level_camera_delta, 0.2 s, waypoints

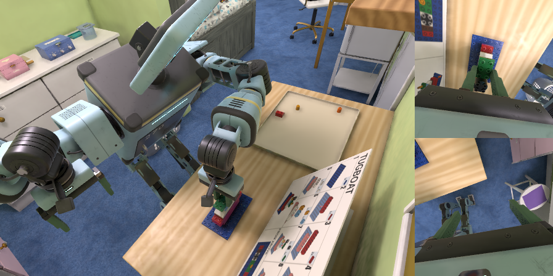R -346 494 277, 0 100 0, -66 0 -75, 110. L -21 611 347, 0 100 1, -82 0 58, 31. Base. Camera 718, -8 71 70, 99 11 0

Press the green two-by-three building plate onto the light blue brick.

R501500500 L500512500500498500471 B500501500
